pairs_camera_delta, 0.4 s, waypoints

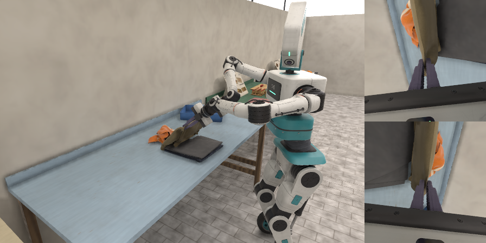R 140 -28 1544, -61 46 64, -53 -84 10, 8. L 21 29 1392, -61 46 64, 53 84 -10, 7. Base. Camera 1486, -1 -94 -34

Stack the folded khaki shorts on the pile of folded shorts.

R: position x=+57 y=+38 z=-29 rotation rx=+0.1 ry=+0.1 rz=+0.0 grip=-1 | L: position x=+56 y=+38 z=-30 rotation rx=+0.0 ry=+0.1 rz=+0.0 grip=-2 | base forward=+0 left=+0 turn_left=+0.0
